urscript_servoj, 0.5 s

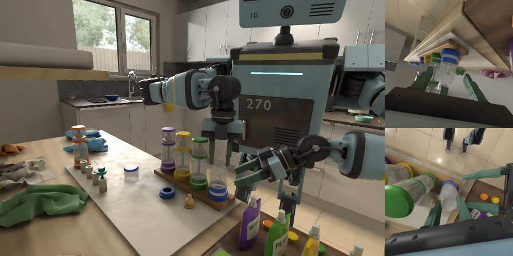R joints 92 28 -82 114 81 -96 65, 390 -80 142, 1 0 -100, -34 94 0, 35. L joints 66 41 -83 125 39 -34 20, 371 -23 101, 28 -81 -51, 95 33 0, 72. Torso joints 490. Base. Camera 907 128 380, -83 -49 -25, -51 86 3
servoj([1.6113, 0.4886, -1.4338, 1.9838, 1.4109, -1.6743, 1.1300]) # right
rq_move(174) # right
servoj([1.1556, 0.7099, -1.4427, 2.1778, 0.6811, -0.5866, 0.3485]) # left
rq_move(88) # left
set_torso([0.490])
set_base([0.000, 0.000, 0.0000])

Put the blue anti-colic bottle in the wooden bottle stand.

servoj([1.6053, 0.4893, -1.4375, 1.9828, 1.4036, -1.6691, 1.1285]) # right
rq_move(141) # right
